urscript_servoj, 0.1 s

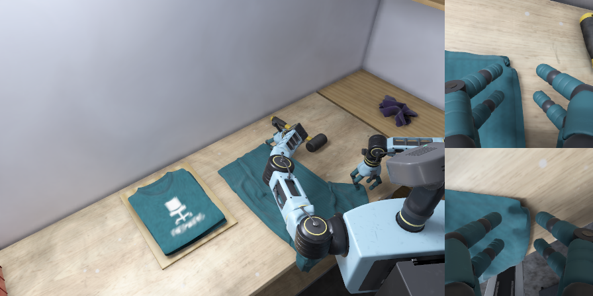R joints 94 36 -105 104 -90 78 -19, 452 -113 926, 0 -1 -100, -6 -100 1, 37, tips 18 -27 131, 19 26 131, -19 26 131, -19 -26 131. L joints 86 15 -106 48 -125 57 0, 740 211 935, 60 29 -74, 58 -80 16, 37, tips 19 27 131, 19 -26 132, -19 -26 131, -19 26 131. Torso joints 718. Base. Camera -397 480 2049, 71 -1 -71, -7 -100 -5
servoj([1.6389, 0.6257, -1.8258, 1.8108, -1.5726, 1.3544, -0.3275]) # right
rq_move(171) # right
set_thumb([0.018, -0.027, 0.131]) # right
set_index([0.019, 0.026, 0.131]) # right
set_middle([-0.019, 0.026, 0.131]) # right
set_ring([-0.019, -0.026, 0.131]) # right
servoj([1.4941, 0.2656, -1.8450, 0.8431, -2.1742, 1.0016, -0.0007]) # left
rq_move(172) # left
set_thumb([0.019, 0.027, 0.131]) # left
set_index([0.019, -0.026, 0.132]) # left
set_middle([-0.019, -0.026, 0.131]) # left
set_ring([-0.019, 0.026, 0.131]) # left
set_torso([0.718])
set_base([0.000, 0.000, 0.0000])

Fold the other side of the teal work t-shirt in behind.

rq_move(170) # right
set_middle([-0.019, 0.027, 0.131]) # right
set_ring([-0.019, -0.027, 0.131]) # right
servoj([1.4903, 0.2603, -1.8438, 0.8278, -2.1718, 0.9958, -0.0085]) # left
set_base([0.000, 0.000, 0.0001])
